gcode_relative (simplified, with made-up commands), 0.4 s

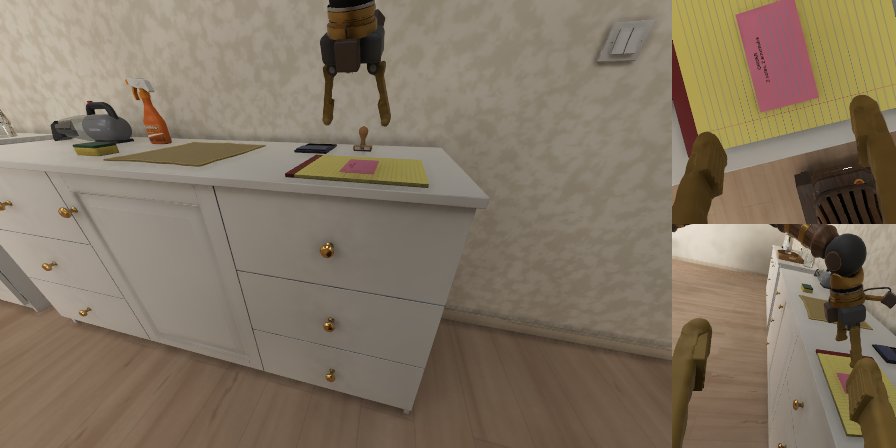R 417 -165 258, 10 99 -7, 99 -11 -5, 100. L 628 94 122, 41 -1 -91, -3 -100 0, 92. Camera 176 22 143, 85 21 -48, 24 -97 0

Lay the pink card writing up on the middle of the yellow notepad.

M2
